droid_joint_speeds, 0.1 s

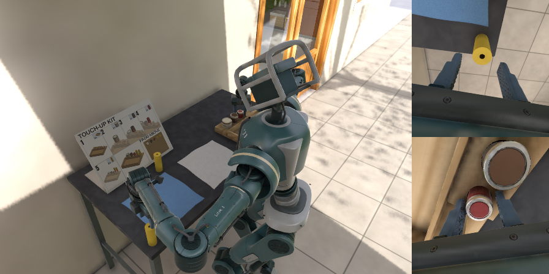R joints 58 97 -74 98 -88 73 -112, 327 -552 53, 0 1 -100, 92 39 1, 47. L joints 96 83 -93 117 92 -92 101, 367 379 139, 0 0 -100, -92 40 0, 57. Torso joints 376. Base. Camera -103 901 1014, 33 -73 -60, -91 -41 -1

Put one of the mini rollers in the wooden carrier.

[0.07, 0.05, 0.13, 0.04, 0.03, 0.19, -0.01, 0.58, -0.03, 0.07, -0.01, -0.01, -0.02, 0.03, -0.17, 0.48, 0.000, 0.000, 0.000, 0.00]
